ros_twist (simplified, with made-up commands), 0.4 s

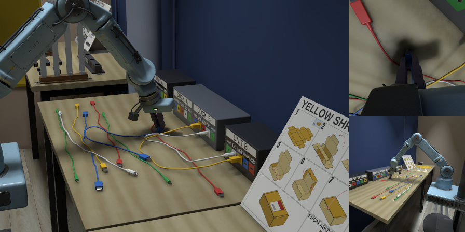R 636 113 26, 32 4 -95, 66 -73 19, 10. Base. Camera 126 -1444 608, 32 89 -32, 94 -34 0

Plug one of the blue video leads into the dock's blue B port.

twist: {linear: {x: 0.025, y: -0.004, z: -0.008}, angular: {x: -0.52, y: -0.47, z: 0.00}}
gripper: {position: 0.000}
cmd_vel: {linear: {x: 0.000, y: 0.000}, angular: {z: 0.000}}
